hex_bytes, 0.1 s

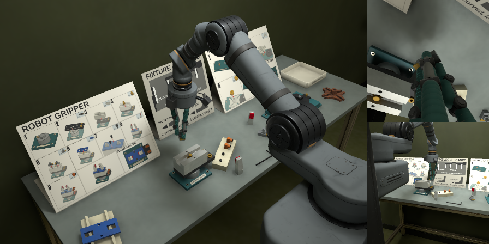R -13 777 989, -3 100 1, -39 -2 92, 19. Base. Camera 884, -1 59 80, 100 1 0

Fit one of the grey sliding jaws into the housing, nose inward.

7C37487747DD869A1DFFD800800800
